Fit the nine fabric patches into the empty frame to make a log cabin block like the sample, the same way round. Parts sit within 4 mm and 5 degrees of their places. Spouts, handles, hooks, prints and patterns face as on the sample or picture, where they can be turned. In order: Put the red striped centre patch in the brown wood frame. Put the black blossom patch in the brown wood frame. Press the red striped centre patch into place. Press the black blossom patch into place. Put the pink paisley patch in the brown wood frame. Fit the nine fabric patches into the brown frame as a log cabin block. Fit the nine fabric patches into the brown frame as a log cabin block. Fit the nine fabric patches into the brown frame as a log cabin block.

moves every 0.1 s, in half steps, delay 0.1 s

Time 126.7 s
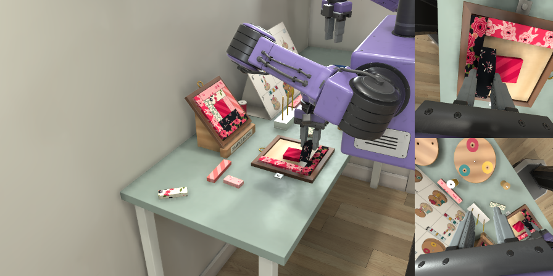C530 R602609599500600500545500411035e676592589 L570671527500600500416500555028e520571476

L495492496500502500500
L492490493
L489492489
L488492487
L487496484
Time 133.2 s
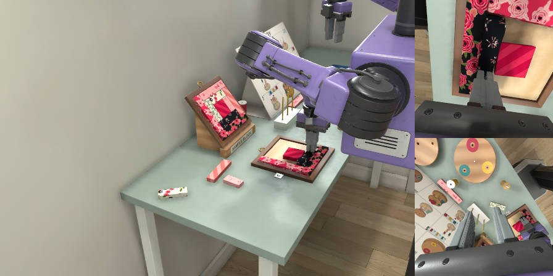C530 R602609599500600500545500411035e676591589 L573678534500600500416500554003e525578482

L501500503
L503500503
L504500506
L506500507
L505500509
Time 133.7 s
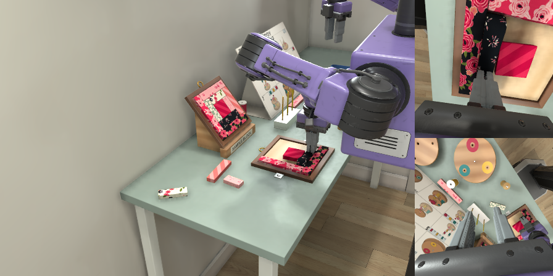C530 R602609599500600500545500411035e676591589 L574679534500600500416500555003e525579482

L503500508
L504500506
L504500506
hold
hold
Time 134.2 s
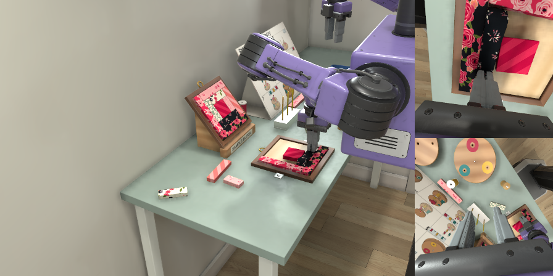C530 R602609599500600500545500411035e676591589 L575679536500600500416500554003e527579483

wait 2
L500500500
hold
L501500503
L503500503
L504500506
L504500506
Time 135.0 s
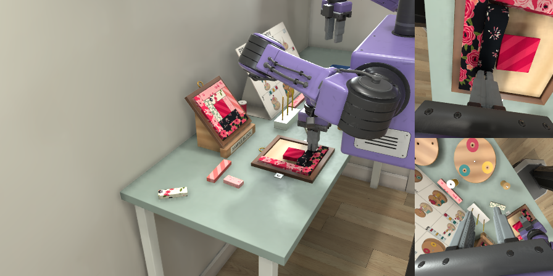C530 R602609599500600500545500411035e676591589 L575679536500600500416500554003e527580483

L504500506e501512503
L504500506e499518502
L504502506e496514499
Le498508499
hold
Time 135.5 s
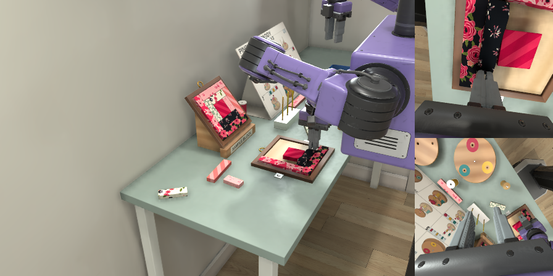C530 R602609599500600500545500411035e676592589 L576679538500600500416500555003e527581484

hold
hold
L500496500
L498490499
L496482499
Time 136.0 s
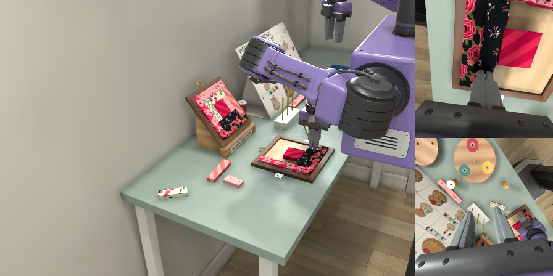C530 R602609599500600500545500411035e676592589 L576678538500600500416500555003e527582484

L491480494502498501517
L478484489
L463490484500496500500e471492476
L445494481500494500500
L434498476500490500500
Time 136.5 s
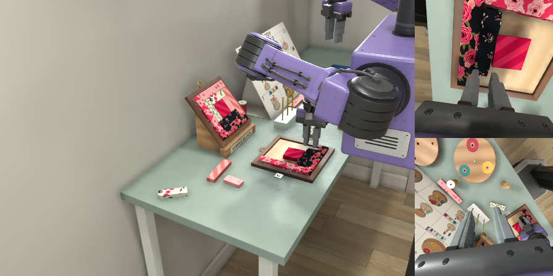C530 R602609599500600500545500411035e676592589 L572675536500600501415500553020e525579482

L434504476500490500500
L442508479500492500500
L456512485500494500500
L469512490
L483510493
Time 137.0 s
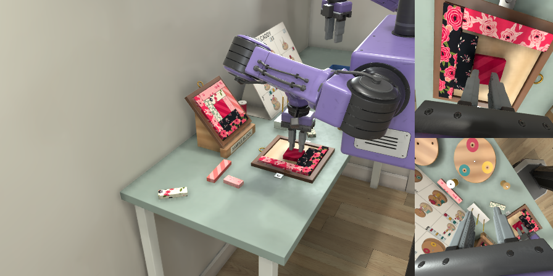C530 R602609599500600500545500411035e676592589 L561676532500600501412500548020e518577475

L493508497
hold
hold
hold
L500504500e498508499
L500508500498500499500e499514502
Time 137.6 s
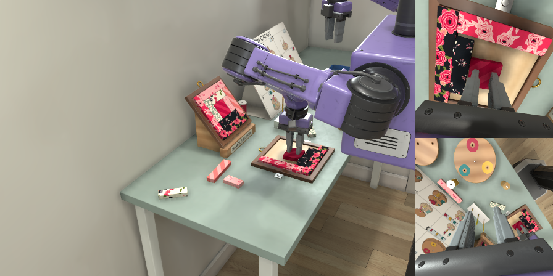C530 R602609599500600500545500411035e676592589 L559678532500600501412500548020e517578474

L500510500
hold
L498504499500502500500
L499502497500504500500
L499502497500508500500
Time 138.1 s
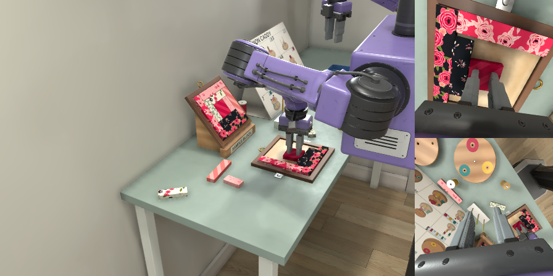C530 R602609599500600500545500411035e676591589 L559679532500600500412500548020e517580474

L497502497500510500500
L497502497500510500500
L495502496500510500500
hold
L497502497
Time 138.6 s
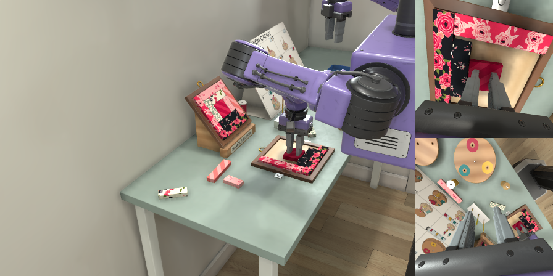C530 R602609599500600500545500411035e676592589 L559679532500600500415500553020e516580474

hold
hold
L497502497500504500500
L497502497500506500500
L497502497500510500500
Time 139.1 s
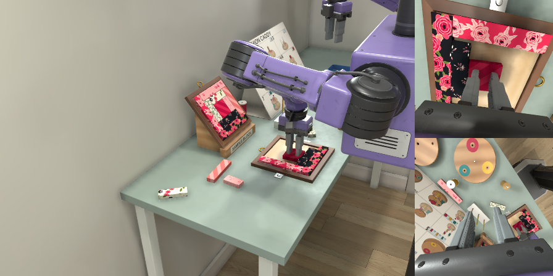C530 R602609599500600500545500411035e676592589 L559679531500600500417500555020e516580474

L496502499500510500500
L494502498500510500500
L494502498500510500500
hold
L496500499
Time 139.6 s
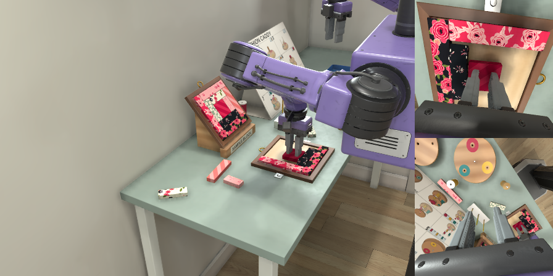C530 R602609599500600500545500411035e676592589 L559679531501600500421500561020e516580473

L496496499
L498488499500500500525
L500476500e496492494
L502466501
L500472500
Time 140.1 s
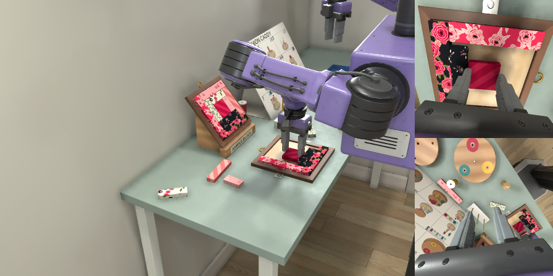C530 R602609599500600500545500411035e676592589 L558677531501600500421500562045e515579472

L500484500
hold
hold
hold
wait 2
L505500493499498502464
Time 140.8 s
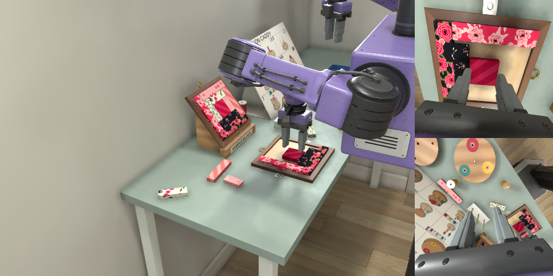C530 R602609599500600500545500411035e676591589 L558674531501600500421500562045e515578472

L508500484499496502500
L518502471499494502500
L524504460500492500500
L528506455500490500500
L528506457500490500500e501494498
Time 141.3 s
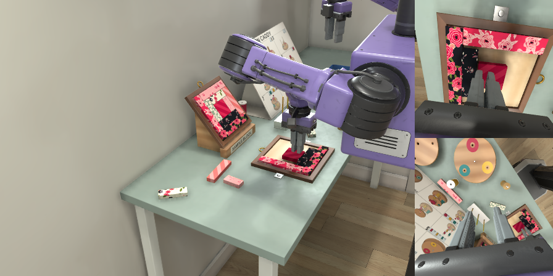C530 R602609599500600500545500411035e676591589 L561674526500600500419500559008e515576472

L524508466498492499500e502496501
L515510478e500502500
L507510488e501504503
L502510494500498500500e501506503
L501510496
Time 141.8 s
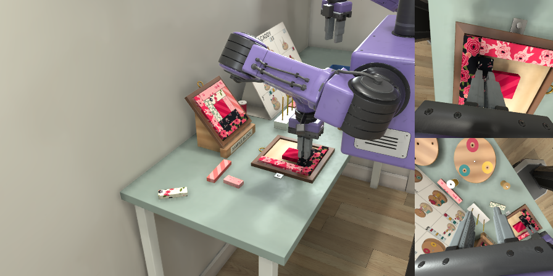C530 R602609599500600500545500411035e676592589 L565676521500600500417500555008e515575471

L501510498
L499508497
L498506499
L500506500
L500506500
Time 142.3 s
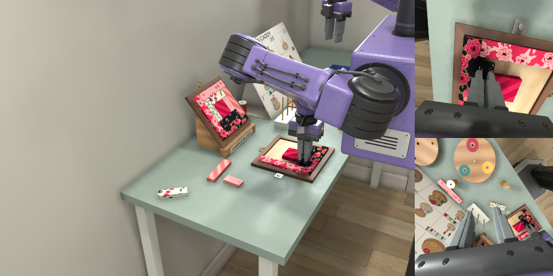C530 R602609599500600500545500411035e676592589 L565678520500600500416500555008e515576472

L501506498
hold
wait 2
L500502500
hold
L498502499
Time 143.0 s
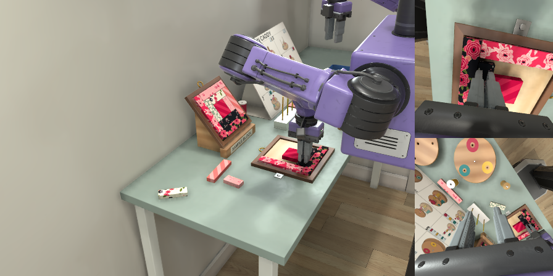C530 R602609599500600500545500411035e676592589 L565679520500600500416500555008e515576472

hold
L497502497
L496502494
L494502493
L495502491
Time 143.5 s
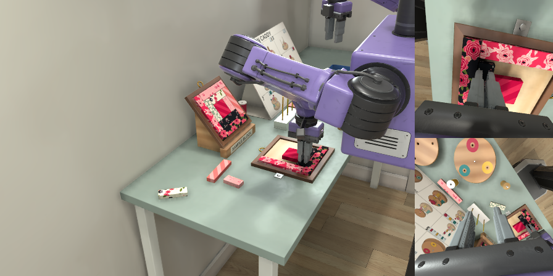C530 R602609599500600500545500411035e676592589 L565679520500600500416500555008e515576472

hold
L496502494
hold
hold
hold
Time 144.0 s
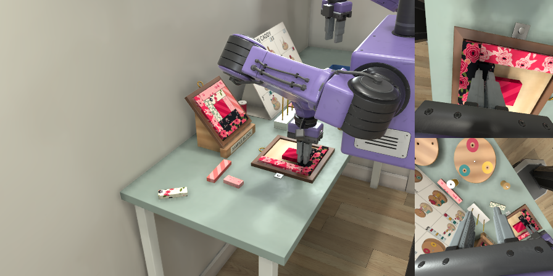C530 R602609599500600500545500411035e676592589 L564679519500600500416500555008e515576471

hold
hold
L499500497500502500500
L499498497500504500500
L499494497
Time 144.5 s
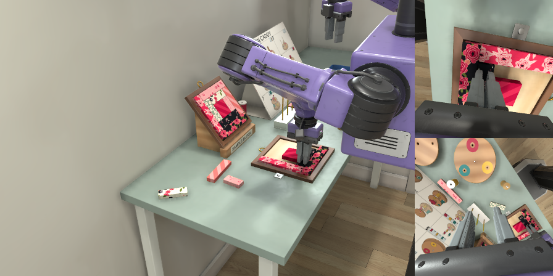C530 R602609599500600500545500411035e676592589 L564679519500600500416500555008e515576471

L500486500500502500529
L500474500
L500466500e497482490
L500470500e498486493
Le498494495
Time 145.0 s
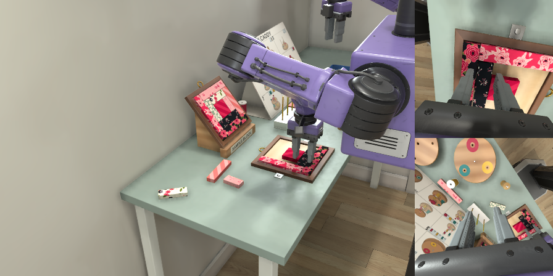C530 R602609599500600500545500411035e676592589 L564676519500600500417500556037e514574470

hold
hold
hold
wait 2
R496510505500512500500 L492496488500504500500
R493522512500526500500 L478490474500508500500
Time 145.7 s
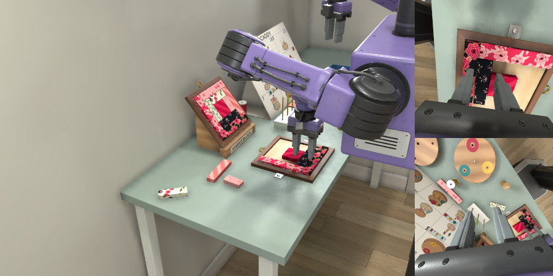C530 R602609599500600500545500411035e676592589 L564673519500600500417500556037e514573469

R488534519498538499500 L456482448500514500500e465482441
R488540521500546500500 L437474424500520500500e451476410
R485542522500550500500 L423468405500526500500e446474384
R485542522500552500500 L418466397500528500500e449474366
R486544525500552500500 L414464395500528500500e459476353
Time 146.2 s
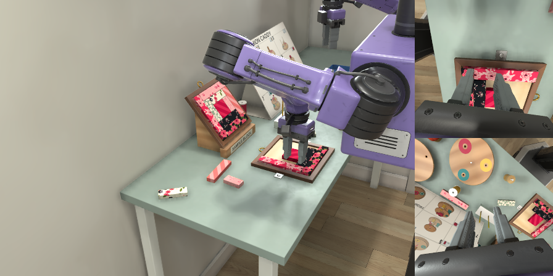C530 R600616603500600500518500402035e676592589 L553669506500600500425500566037e507569456

R486544525500550500485 L413464393498528499500e470482342
R485544526502550501500 L412464395497528501500e483490336
R486544525502550501500 L413464393497530501500
R486544525502552501500 L413464393497530501500
R486544525500552500500 L415464394498530499500e528518318
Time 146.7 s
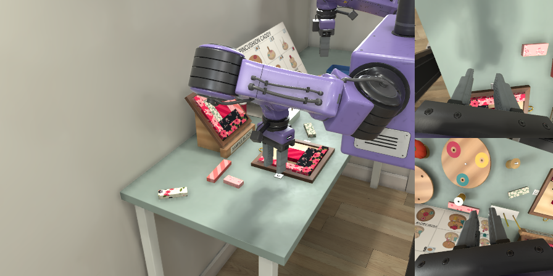C530 R597625608500600500482500402020e676592589 L535662485500600500440500580037e500566424

R486544525500552500500 L415464394498528499500
R486544525500550500500 L416464392500528500500
R486544525500550500500 L418464391499528502500
R486544525500550500500 L421464389497530501500
R486544525502552501500 L423462388497530501500
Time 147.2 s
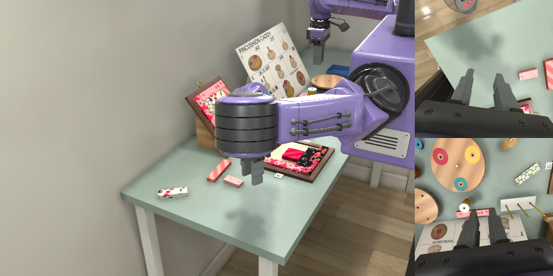C530 R594634613501600499448500414020e674591591 L517654463500600501457499590037e510572386

R485544526502552501487 L426462387498530499500
R485546526502552501500 L427462385498530499500
R486544525500550500500 L428464383498530499500e599614444
R486544525500550500500 L429464384497528501500
R486544525500550500500 L432466389497526501500
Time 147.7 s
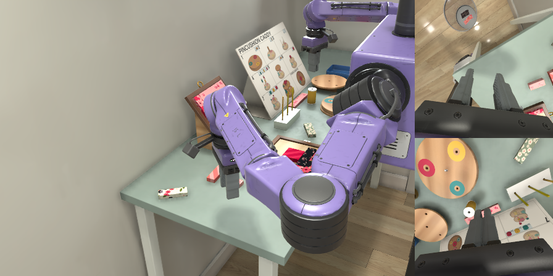C530 R591644618501600499421500439004e671590593 L502646441500600501477499597037e532597363

R485546526502552501500 L443472409497522501500
R486544525502552501500 L458480432497516501500
R485544526502552501500 L476488458
R486544525500550500500
R485546526500550500500
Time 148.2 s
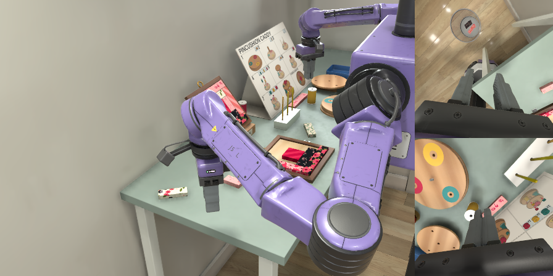C530 R588653623501600499404500471004e666588595 L493641426500600501489499599037e542606360

R486546525500550500500
R486546525502552501500 L500500500498500499500
R486544525502552501500
R488544525502550501500 L500500500
R488542525502548501500
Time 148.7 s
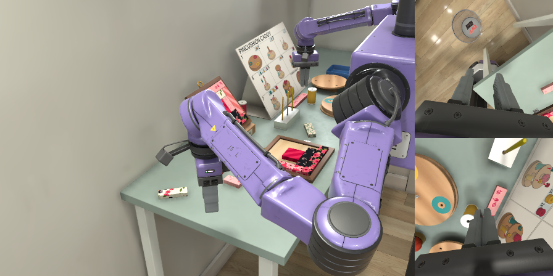C530 R585662628501600499400501508004e660586597 L493641425500600500489500599037e542606360

R489542522500546500500
R490540520500544500500
R492540520500544500500
R492540520502544501500e473506509
R492536520502542501500e476506506
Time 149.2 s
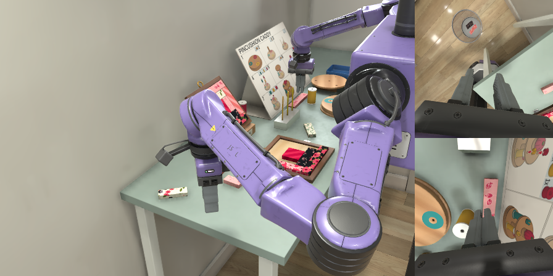C530 R583671633501600499408501539004e654586599 L493641425500600500489500599037e542606360

R495532517502536501500e481508505
R496522511500524500500
hold
hold
hold
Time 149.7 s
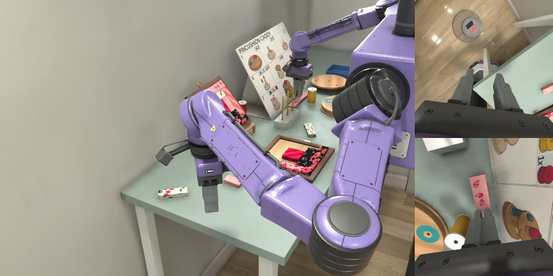C530 R582676636501600499417501556004e649587600 L493641425500600500489500599037e542606360

hold
R500504500
R500510500
R502518501502500501500
R502522501
R502522501
R500518500
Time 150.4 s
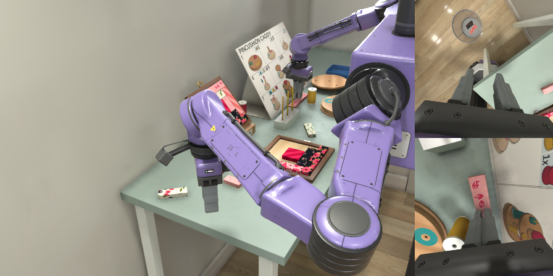C530 R582678636500600500417500556004e649587601 L493641425500600500489500599037e542606360

R501512498
R498506493
R498502488
R497502481
R496502477499500502500
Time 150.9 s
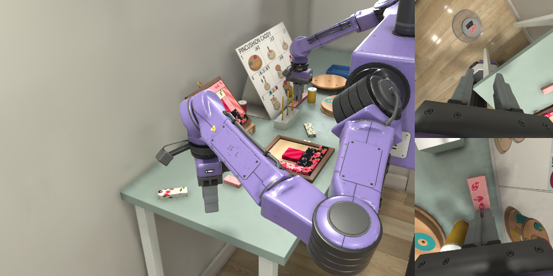C530 R582681635500600500417500557005e648587601 L493641425500600500489500599037e542606360

R498502473
R498502473
R497502475
R497502481
R497502486
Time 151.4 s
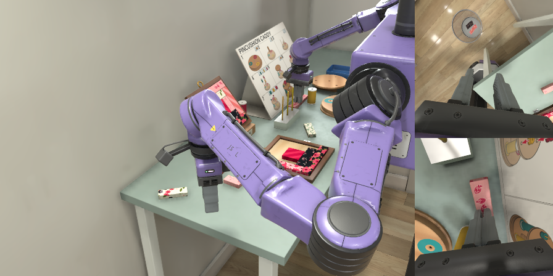C530 R581681630499600500418499557004e650587600 L493641425500600500489500599037e542606360

hold
R498502495
hold
hold
hold
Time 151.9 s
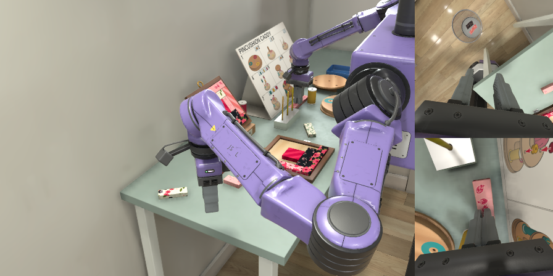C530 R581681629500600500418499557004e650587600 L493641425500600500489500599037e542606360

hold
R499502497500498500500
R498502495500496500500
R496502494500494500500
R494502493500492500500
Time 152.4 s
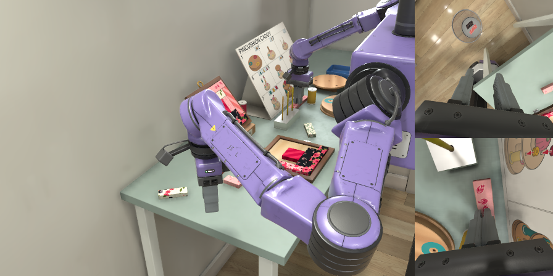C530 R581681628500600500417499556004e650587600 L493641425500600500489500599037e542606360

hold
R497498497
R499492497
R500486500500500500540
R502476507500504500500
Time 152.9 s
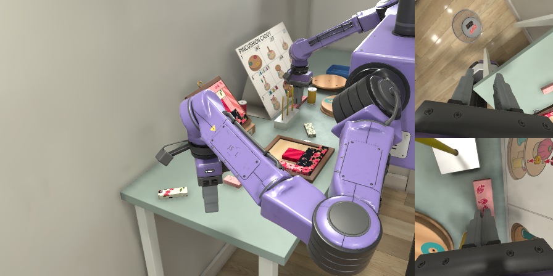C530 R580680627500600500415500553004e650587600 L493641425500600500489500599037e542606360

R503472514500510500500
R506474517500512500500
R504482517500512500500
hold
R502496507
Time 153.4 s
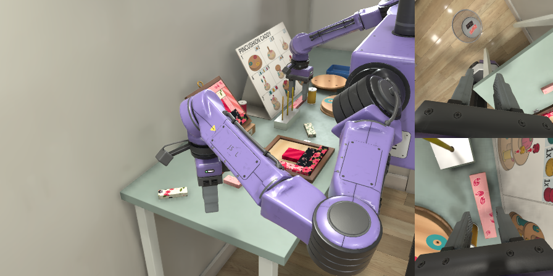C530 R581676630500600500419500558044e652586600 L493641425500600500489500599037e542606360

hold
hold
hold
R500500500500500500460
R500500500500500500460
R500500500500500500461
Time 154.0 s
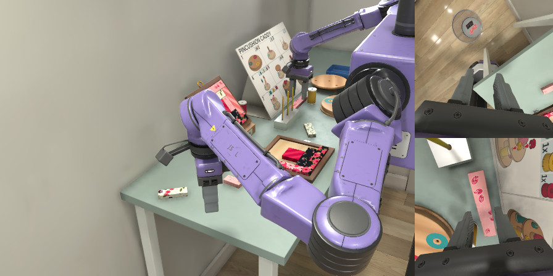C530 R581675630500600500419500559024e652586600 L493641425500600500489500599037e542606360

hold
hold
hold
R501500498500500500540
R501500498500500500540
R500500500500500500540
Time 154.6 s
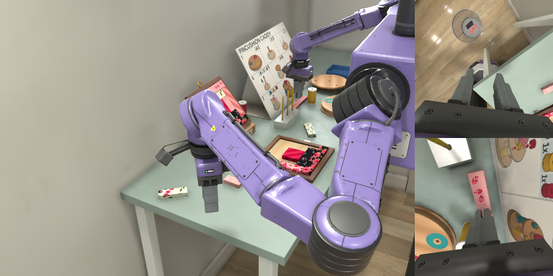C530 R581675630500600500419500559019e652586600 L493641425500600500489500599037e542606360

hold
hold
hold
R500500500500500500492
hold
hold
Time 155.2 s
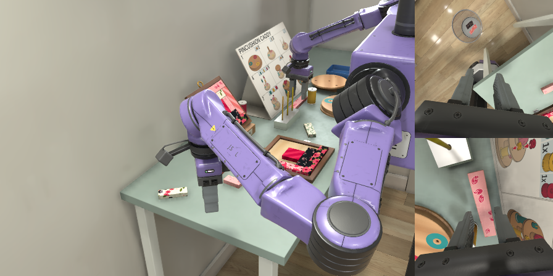C530 R581675630500600500419500559035e652586600 L493641425500600500489500599037e542606360

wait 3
R500508500
R498518499500498500500
R498532499
R498542499500496500500
R500542500
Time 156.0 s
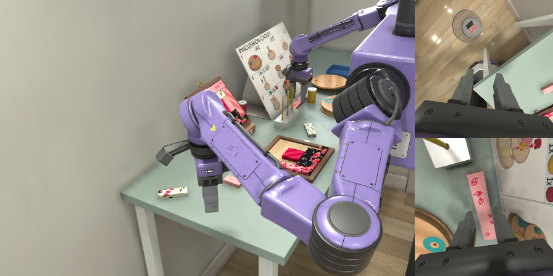C530 R581678630500600500419500558035e650586600 L493641425500600500489500599037e542606360

R498534499
R499520497500498500500
hold
hold
hold
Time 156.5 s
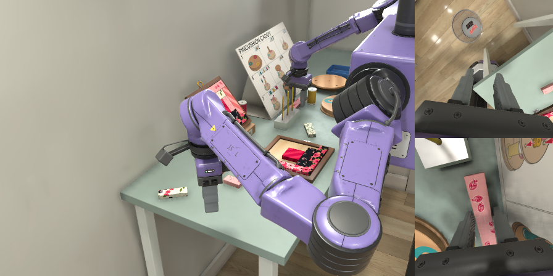C530 R580684630500600500418500557035e647587601 L493641425500600500489500599037e542606360

R500500500500500500493
hold
hold
R502496501
R501492503498500499500
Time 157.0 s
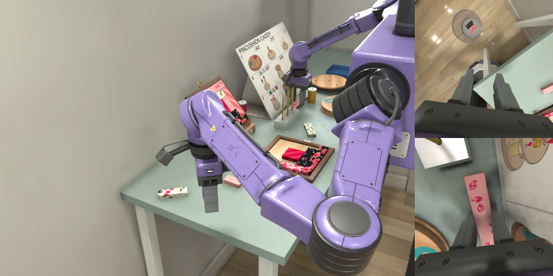C530 R580684630500600500418500557028e647587601 L493641425500600500489500599037e542606360

R501488503
R499482502
R500478500
R500476500
R500476500
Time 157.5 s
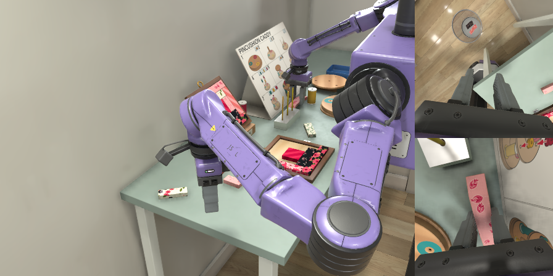C530 R580681630500600499418500557028e648587601 L493641425500600500489500599037e542606360

R500480500e511504500
R500486500
hold
hold
hold
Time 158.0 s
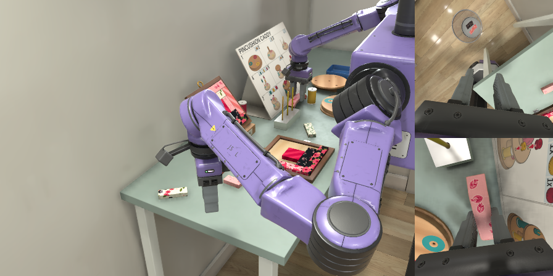C530 R581678630500600499418501557028e650587600 L493641425500600500489500599037e542606360

hold
R498498499
R499496497502498501500
R499492497502496501500
R501490498502492501500
